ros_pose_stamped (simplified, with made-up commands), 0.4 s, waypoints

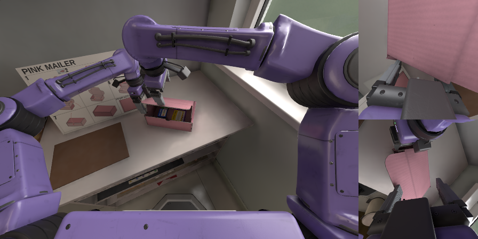R 491 60 215, 37 -7 -93, 91 -16 38, 91. L 549 161 84, -3 -14 -99, -98 19 0, 85. Base. Head 0 52. Camera 123 0 500, 62 0 -78, 0 -100 0
right_pose: {position: {x: 0.4909, y: 0.0596, z: 0.2146}, orientation: {x: 0.751, y: 0.631, z: 0.123, w: 0.150}}
right_gripper: {position: 0.0908}
left_pose: {position: {x: 0.5491, y: 0.1607, z: 0.0838}, orientation: {x: 0.633, y: -0.771, z: 0.047, w: 0.056}}
left_gripper: {position: 0.0849}
base: {forward: 0.0000, left: 0.0000, turn_left: 0.000}
head: {pan: 0.000, tilt: 0.901}

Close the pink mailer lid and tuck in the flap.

right_pose: {position: {x: 0.4687, y: 0.0630, z: 0.1623}, orientation: {x: 0.752, y: 0.621, z: 0.140, w: 0.171}}
right_gripper: {position: 0.0910}
left_pose: {position: {x: 0.5493, y: 0.1610, z: 0.0712}, orientation: {x: 0.633, y: -0.771, z: 0.044, w: 0.052}}
left_gripper: {position: 0.0848}
base: {forward: -0.0001, left: 0.0000, turn_left: 0.000}
